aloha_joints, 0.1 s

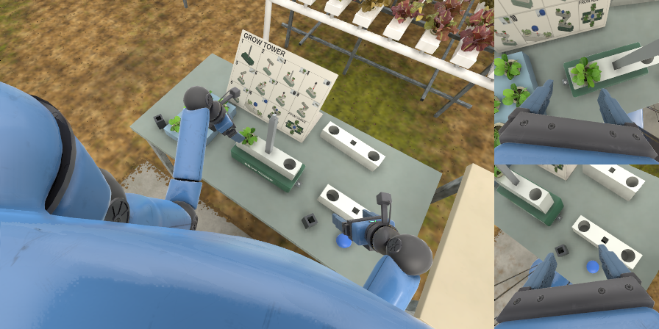R joints 13 -28 140 21 -86 142, 350 -196 204, 47 26 -85, 48 -88 0, 80. L joints 13 6 107 21 -96 131, 527 238 182, 33 -29 -90, -66 -75 0, 85. Torso joints 706. Base. Camera 88 22 891, 41 16 -90, 36 -93 0
[0.229, 0.109, 1.861, 0.368, -1.684, 2.282, 0.91, 0.221, -0.496, 2.435, 0.361, -1.502, 2.478, 0.85, 0.706, 0.000, 0.000, 0.000]

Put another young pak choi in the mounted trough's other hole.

[0.344, 0.101, 1.858, 0.374, -1.678, 2.270, 0.91, 0.221, -0.496, 2.435, 0.360, -1.502, 2.479, 0.85, 0.706, 0.000, 0.000, 0.001]
